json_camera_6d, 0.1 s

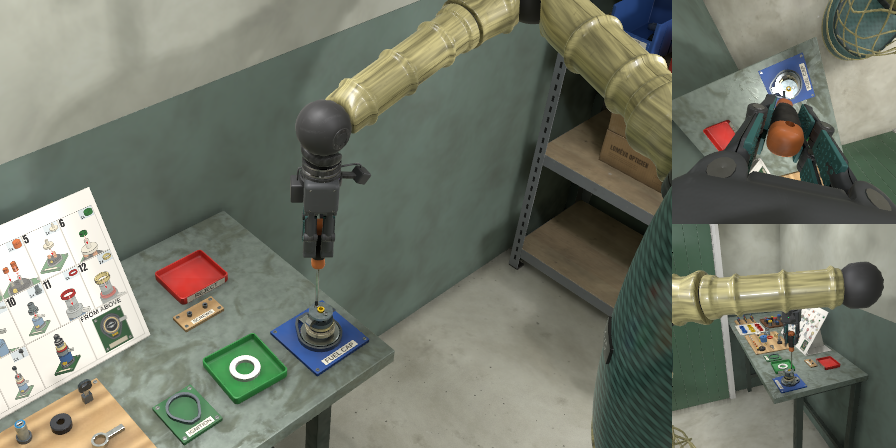R -32 28 1457, -5 77 64, 7 64 -76, 30. Camera 1201, 4 -76 -64
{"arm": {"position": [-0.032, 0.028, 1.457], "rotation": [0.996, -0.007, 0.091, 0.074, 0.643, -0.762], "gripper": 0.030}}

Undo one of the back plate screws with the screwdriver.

{"arm": {"position": [-0.031, 0.025, 1.455], "rotation": [0.998, 0.066, 0.004, -0.039, 0.640, -0.767], "gripper": 0.022}}
